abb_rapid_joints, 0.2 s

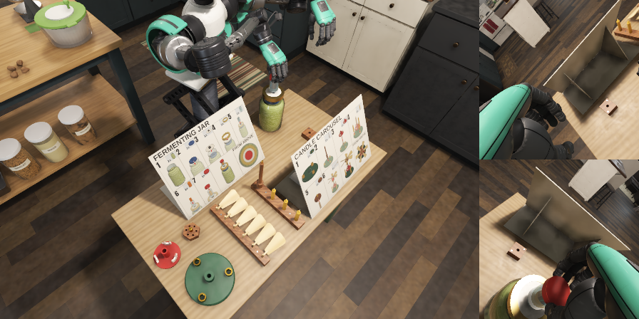R joints 119 23 -96 128 -103 97 -62, 356 0 286, 0 -1 -100, 97 -26 0, 36, tips 13 23 124, 21 73 125, 4 75 125, -12 69 122, -28 71 109. L joints 71 49 -32 121 75 -99 27, 438 154 383, 0 0 -100, -87 50 0, 29, tips 15 -25 124, 21 -68 125, 4 -69 125, -12 -69 121, -27 -71 109. Torso joints 280. Base. Camera 729 -860 1040, -30 48 -82, 85 53 -1
T_ROB_R: MoveAbsJ [119.3,23.0,-96.3,128.1,-102.6,97.2,-62.3], vmax, fine, tool0;
T_ROB_R: g_MoveTo 35.7;
T_ROB_R: Set_thumb [13.4,23.1,124.0];
T_ROB_R: Set_index [21.3,73.0,125.2];
T_ROB_R: Set_middle [3.8,74.6,125.2];
T_ROB_R: Set_ring [-12.2,68.5,121.8];
T_ROB_R: Set_little [-27.5,70.7,109.4];
T_ROB_L: MoveAbsJ [70.5,48.9,-31.9,121.4,74.8,-99.4,26.9], vmax, fine, tool0;
T_ROB_L: g_MoveTo 29.1;
T_ROB_L: Set_thumb [14.6,-24.8,124.3];
T_ROB_L: Set_index [20.7,-68.5,125.0];
T_ROB_L: Set_middle [3.7,-69.3,125.3];
T_ROB_L: Set_ring [-12.5,-69.1,121.4];
T_ROB_L: Set_little [-26.9,-71.1,109.4];
Set_torso [279.9];
Set_base [0.0,0.0,0.0];

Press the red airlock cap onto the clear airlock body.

T_ROB_R: MoveAbsJ [118.7,22.9,-97.2,128.5,-103.7,96.8,-61.8], vmax, fine, tool0;
T_ROB_R: g_MoveTo 21.1;
T_ROB_R: Set_thumb [17.8,54.1,113.1];
T_ROB_R: Set_index [20.1,52.0,119.3];
T_ROB_R: Set_middle [4.5,63.8,122.0];
T_ROB_R: Set_little [-27.5,70.6,109.4];
T_ROB_L: MoveAbsJ [70.6,48.8,-31.9,121.3,74.8,-99.4,27.0], vmax, fine, tool0;
T_ROB_L: g_MoveTo 29.2;
T_ROB_L: Set_thumb [14.6,-24.9,124.3];
T_ROB_L: Set_middle [4.4,-70.1,124.9];
T_ROB_L: Set_ring [-12.4,-69.2,121.4];
T_ROB_L: Set_little [-27.0,-71.2,109.4];
